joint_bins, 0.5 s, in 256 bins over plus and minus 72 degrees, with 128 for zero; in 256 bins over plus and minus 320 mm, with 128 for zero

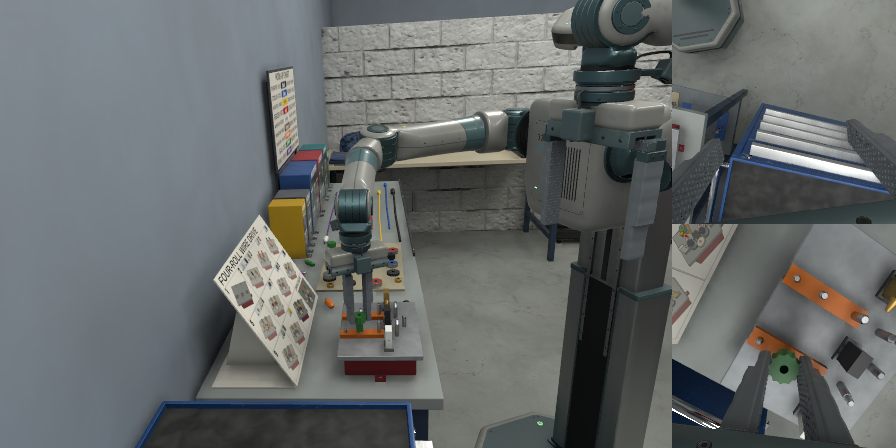R joints 90 5 -102 70 -86 79 154, 675 45 125, 0 0 -100, -100 -2 0, 28. L joints -17 128 23 96 126 -88 19, 510 492 449, 0 0 -100, 0 100 0, 128. Torso joints 816. Base. Camera 994 969 684, -27 -91 -33, -95 30 -5

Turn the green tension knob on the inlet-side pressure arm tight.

127 128 129 129 127 128 87 86 128 128 128 128 128 128 128 255 128 128 128 128
